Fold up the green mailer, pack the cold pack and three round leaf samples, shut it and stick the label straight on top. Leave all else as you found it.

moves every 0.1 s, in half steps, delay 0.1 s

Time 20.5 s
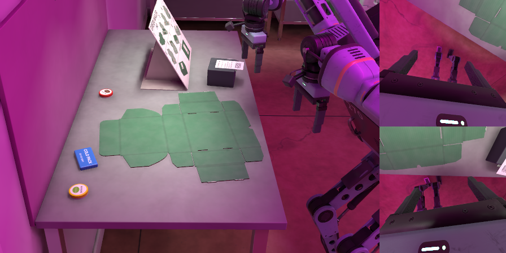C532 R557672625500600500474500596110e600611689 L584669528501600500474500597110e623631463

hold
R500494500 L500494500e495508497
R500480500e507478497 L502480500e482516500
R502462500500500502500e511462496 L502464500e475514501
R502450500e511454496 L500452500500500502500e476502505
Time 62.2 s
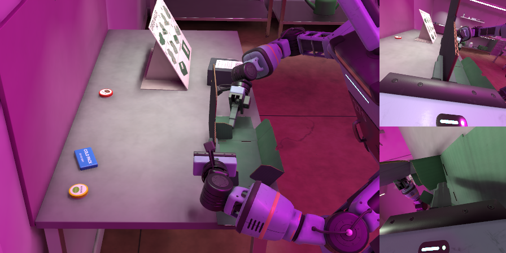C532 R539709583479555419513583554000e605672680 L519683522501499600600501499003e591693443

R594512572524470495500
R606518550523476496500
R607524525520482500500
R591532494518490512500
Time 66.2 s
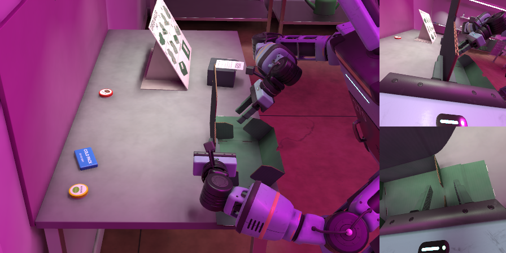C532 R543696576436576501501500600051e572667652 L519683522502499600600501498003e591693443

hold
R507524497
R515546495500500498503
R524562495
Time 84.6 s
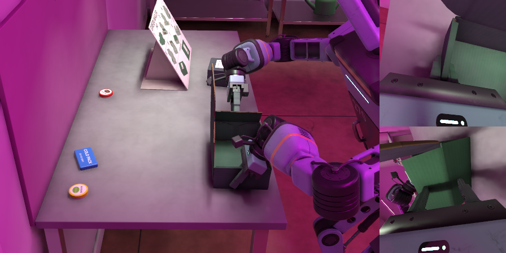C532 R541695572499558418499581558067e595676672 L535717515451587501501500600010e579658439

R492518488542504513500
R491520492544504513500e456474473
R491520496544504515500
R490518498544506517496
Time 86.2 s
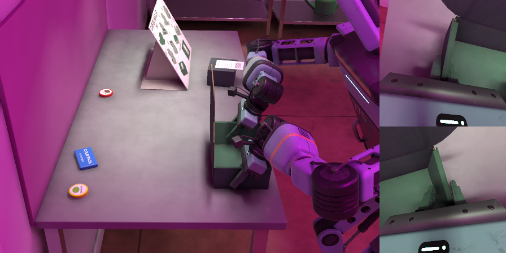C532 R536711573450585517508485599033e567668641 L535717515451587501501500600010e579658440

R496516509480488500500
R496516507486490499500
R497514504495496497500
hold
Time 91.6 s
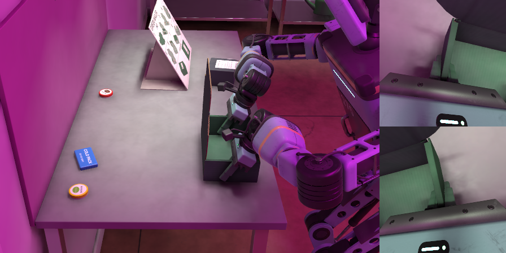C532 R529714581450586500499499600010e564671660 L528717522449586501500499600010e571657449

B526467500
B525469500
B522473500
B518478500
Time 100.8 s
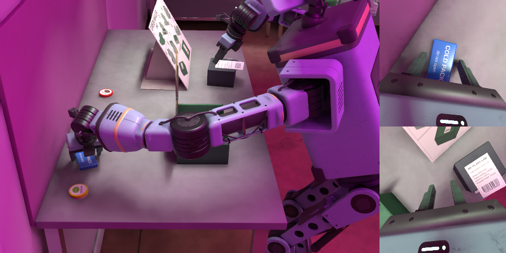C532 R529683659459588523549500587036e590652712 L421718549481587546592500539072e503661495

hold
L500500500500500500480
L500500500
hold
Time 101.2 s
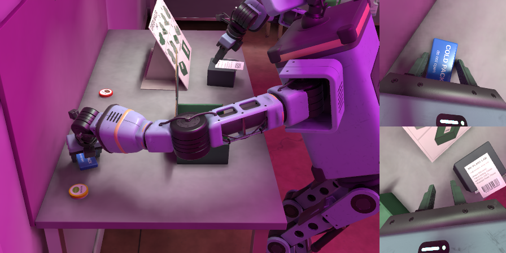C532 R529683659459588523549500587036e590652712 L421719549481587546592500539058e503661495

hold
hold
L500500500500500500495
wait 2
R500484492500490502500 L500484500
R498464481501480504500 L502466500
R498442471502468509500 L510448502e506470481
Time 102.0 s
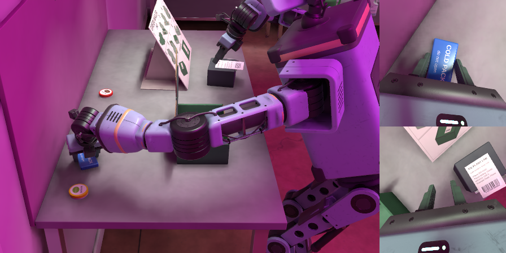C532 R529682658458588522547500588036e590651712 L421718549481587546592500539056e503661495

R496428460502460511500 L526440503
R496422458502456511500 L551440508
R496426458502456511500 L575450515
R498440467502464509500 L584452517
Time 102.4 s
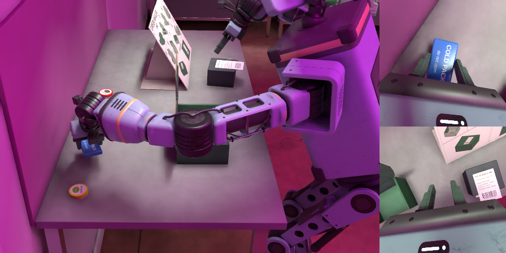C532 R528667651448585510520501598036e590645711 L427706550480587546592500539056e505654487

R498456477501476506500 L584454517
R498478489500488502500 L569464514
R498492498500496500500 L549476510
L525486505
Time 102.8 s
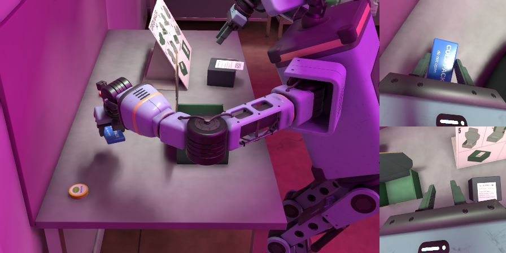C532 R528658645443582500500500600036e590642711 L444697554480587546592500539056e512651476

hold
R500502500
hold
hold
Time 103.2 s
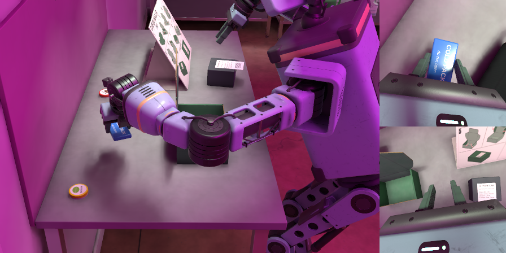C532 R528657645443582500500500600036e590642711 L448695554481587546592500539056e513650475

hold
B500500504
B500500514
B500500528
B500500542
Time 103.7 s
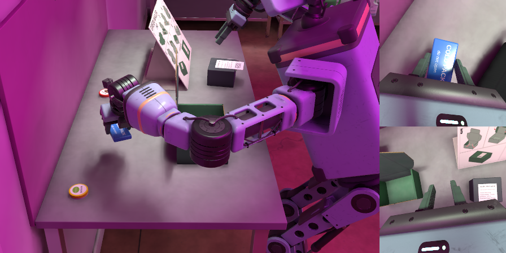C532 R527658644443582499498500600036e587642710 L448695551480587546592500540056e515650473

B500500554
B500499563
B499499569
B499500571
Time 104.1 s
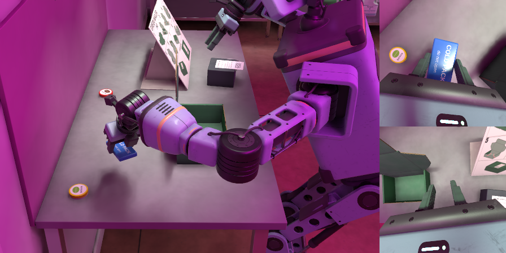C532 R519658631444582492485500599036e567642704 L452695529474587543586500552056e532650458

B500500571
B500500567
B500499561
B500499551
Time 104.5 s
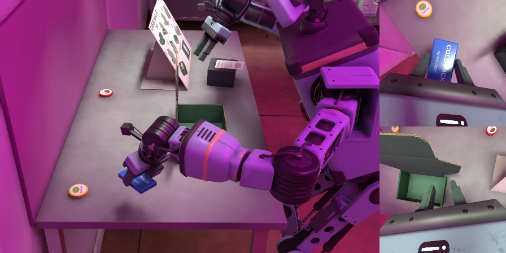C532 R509658605447582479462500593036e541642689 L469695490465587536571500571056e560650442

B500500538
B500500524
hold
hold
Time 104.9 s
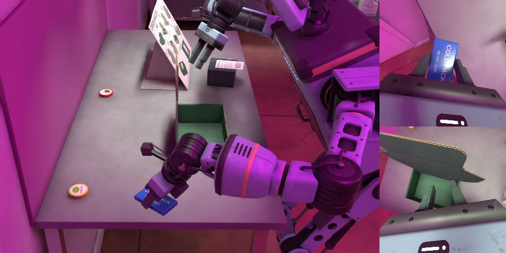C532 R506658591450582472451500587036e528642679 L481695473461587531562500579056e577650435

hold
hold
hold
R500490518 L510496520500494498500
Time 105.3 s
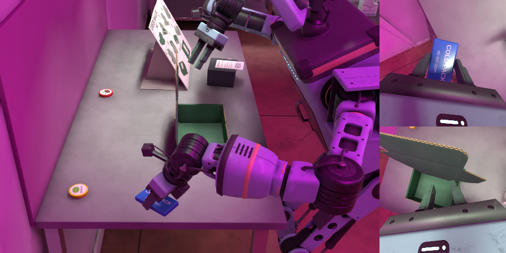C532 R506658592450582472451500587036e528642679 L481695473461587531562500579056e577650435

R500478543500500500504 L523492547498488498500
R498466569 L536486576499484496500
R499458587 L546484597499480494500
R498454593 L551482604499478494500
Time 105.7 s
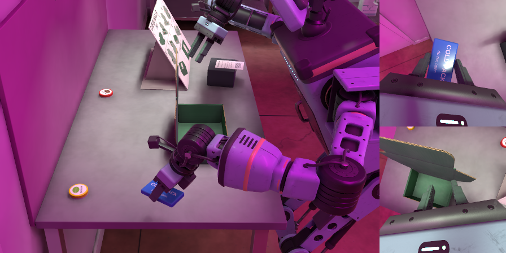C532 R506653600450582472451500587040e532641686 L485694482460588527555499583056e578650435

R498454593500500500500 L555482603499476494500e473484513
R498456591 L558482597498476491500e462482519
R498456589 L560480598496476491500e447478528
R498464573 L560480598496476491500e438478536
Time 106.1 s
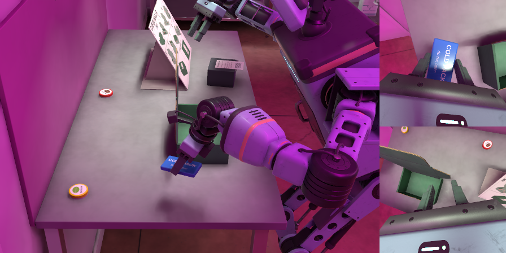C532 R505643620450582472451500587040e545640700 L497690504461590519540498592056e572647438

R498474551 L558480597498476491500e429474549
R499488526 L550490598498476491500e421476560
L537502599498476491500e414480575
L516516605499476494500e410486592
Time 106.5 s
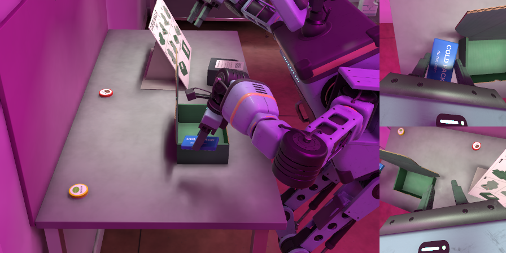C532 R505637632450582472451500587040e552640706 L510686526464593509523500597056e557642448

L500530610501476496500
L493540609501478496500
L494546601500480498500
L496558571500486500500
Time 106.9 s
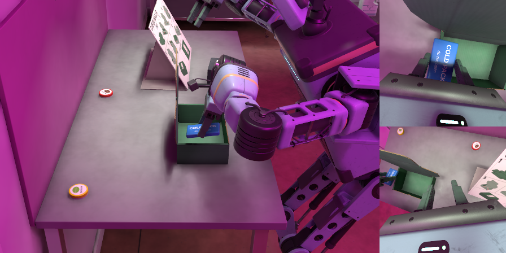C532 R505638632450582472451500587040e552640706 L512692549467594502505500600056e538641470

L497576536502492500500e480538539
L498586512e493542513
L500582500
L500562500500500500500
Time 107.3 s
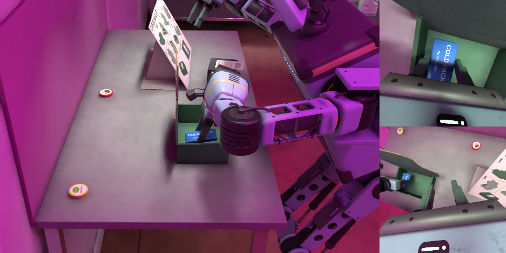C532 R505638632450582472451500587040e552640706 L511708559467595499498500600056e532649482

L500548498
L500526500
L500514498500500500510
R500500500 L500506500500500498508
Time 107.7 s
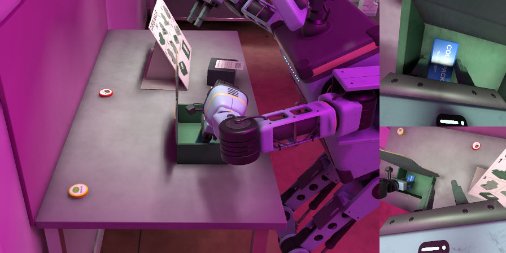C532 R505638632450582472451500587040e552640706 L511718559467594499498500600056e532656482

hold
L500500500
hold
hold
R478514506500508502500 L500474500
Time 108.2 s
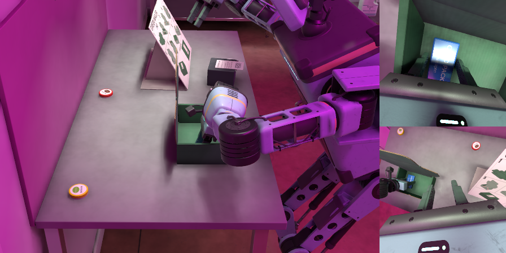C532 R505638632450582472451500587040e552640706 L511719559468595500498500600064e532656482

R453532511499516504505 L500444500
R429552516501526504500 L498414498e499446494
R410566523501534506511e487524493 L498398489500500502500e504436489
R403572525501538506500e486522489 L488418457498500508500e519454457
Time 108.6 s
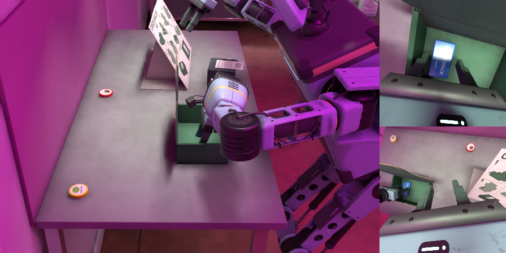C532 R496644634446581478461499592045e551643705 L511708559468595500498500600064e532650481

R403570525501538506508 L479450422500500512505e537476426
R402572521501538506500 L472476394499500514500e554490403
R402572523503538507509 L468486384499502516500e570496394
R401570525502538509500 L467488381500502518500e582504398
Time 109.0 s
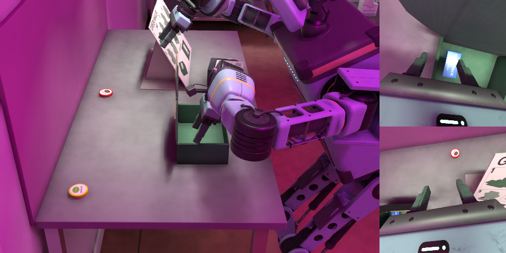C532 R474660639439579495489498599061e546649702 L507695544460592499498500600069e540643467

R403568525500538508508 L468492384500500518506e588508405
R405574526501538506500 L463496389499500516500
R404570524500538508507 L448494402499500516500
R404574524500538508500 L420500429500500512500
